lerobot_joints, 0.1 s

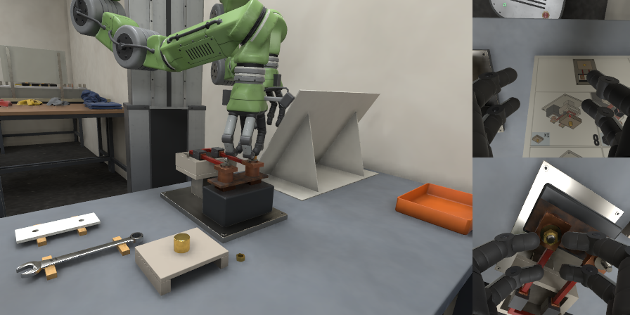R joints -31 -10 60 54 133 130 -148, 444 26 124, 0 0 -100, 68 -74 0, 19, tips 19 -18 130, 18 18 131, -18 16 130, -18 -16 130. L joints -2 -52 44 125 109 161 32, 249 190 168, 0 -1 -100, -20 98 0, 72, tips 18 44 146, 18 -44 147, -18 -44 147, -18 44 147. Torso joints 820. Base. Camera 948 -262 271, -86 45 -25, 46 89 5
{"right_j1.pos": -31.5, "right_j2.pos": -10.5, "right_j3.pos": 60.2, "right_j4.pos": 53.8, "right_j5.pos": 133.0, "right_j6.pos": 130.2, "right_j7.pos": -148.2, "right_grip.pos": 15, "right_thumb_x.pos": 18.7, "right_thumb_y.pos": -17.7, "right_thumb_z.pos": 130.3, "right_index_x.pos": 18.4, "right_index_y.pos": 17.6, "right_index_z.pos": 130.6, "right_middle_x.pos": -18.4, "right_middle_y.pos": 15.7, "right_middle_z.pos": 129.9, "right_ring_x.pos": -18.4, "right_ring_y.pos": -15.9, "right_ring_z.pos": 129.9, "left_j1.pos": -2.2, "left_j2.pos": -52.0, "left_j3.pos": 44.5, "left_j4.pos": 124.9, "left_j5.pos": 108.5, "left_j6.pos": 161.3, "left_j7.pos": 32.0, "left_grip.pos": 57, "left_thumb_x.pos": 18.4, "left_thumb_y.pos": 44.4, "left_thumb_z.pos": 146.1, "left_index_x.pos": 18.4, "left_index_y.pos": -43.9, "left_index_z.pos": 146.7, "left_middle_x.pos": -18.4, "left_middle_y.pos": -43.9, "left_middle_z.pos": 146.7, "left_ring_x.pos": -18.4, "left_ring_y.pos": 43.9, "left_ring_z.pos": 146.6, "t1.pos": 820.1, "forward.pos": 0.0, "left.pos": 0.0, "turn_left.pos": 0.0}

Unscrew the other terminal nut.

{"right_j1.pos": -31.9, "right_j2.pos": -10.2, "right_j3.pos": 59.5, "right_j4.pos": 54.3, "right_j5.pos": 132.5, "right_j6.pos": 130.2, "right_j7.pos": -144.5, "right_grip.pos": 15, "right_thumb_x.pos": 18.8, "right_thumb_y.pos": -18.0, "right_thumb_z.pos": 130.3, "right_index_x.pos": 18.4, "right_index_y.pos": 17.9, "right_index_z.pos": 130.6, "right_middle_x.pos": -18.4, "right_middle_y.pos": 17.1, "right_middle_z.pos": 130.3, "right_ring_x.pos": -18.4, "right_ring_y.pos": -17.2, "right_ring_z.pos": 130.3, "left_j1.pos": -2.2, "left_j2.pos": -52.0, "left_j3.pos": 44.4, "left_j4.pos": 124.9, "left_j5.pos": 108.5, "left_j6.pos": 161.3, "left_j7.pos": 32.0, "left_grip.pos": 58, "left_thumb_x.pos": 18.4, "left_thumb_y.pos": 43.8, "left_thumb_z.pos": 146.6, "left_index_x.pos": 18.4, "left_index_y.pos": -44.0, "left_index_z.pos": 146.4, "left_middle_x.pos": -18.4, "left_middle_y.pos": -44.0, "left_middle_z.pos": 146.4, "left_ring_x.pos": -18.4, "left_ring_y.pos": 44.0, "left_ring_z.pos": 146.4, "t1.pos": 820.1, "forward.pos": 0.1, "left.pos": 0.0, "turn_left.pos": 0.0}
